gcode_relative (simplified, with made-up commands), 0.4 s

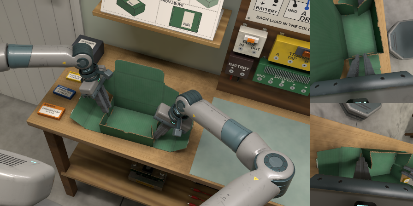R 620 -111 787, -1 37 -93, -6 93 37, 0. L 642 107 829, 2 -27 -96, -100 -3 -1, 16. Base. Camera -79 -297 1869, 61 18 -78, 34 -94 5

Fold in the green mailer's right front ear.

T1 G91 G1 X-20.5 Y23.6 Z0.4 A0.1 B0.5 C0.0 S0.1
T2 G91 G1 X0.0 Y0.0 Z0.0 A0.0 B0.0 C0.0 S17.1
